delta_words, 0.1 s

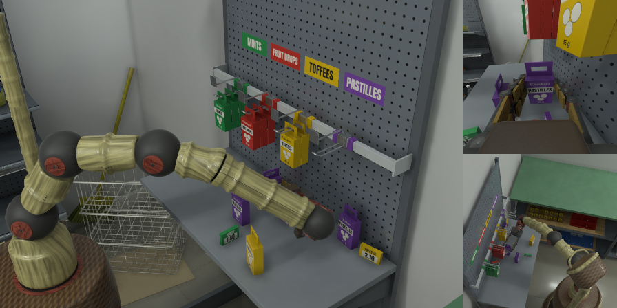R 91 807 1191, -33 21 92, 94 -6 35, 57. Base. Camera 924, -2 51 86, 100 4 0

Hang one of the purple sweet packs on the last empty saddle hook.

R left 11 up 24 near 39 tipaway 1 cw 6 tipleft 1 close 2 B500500500
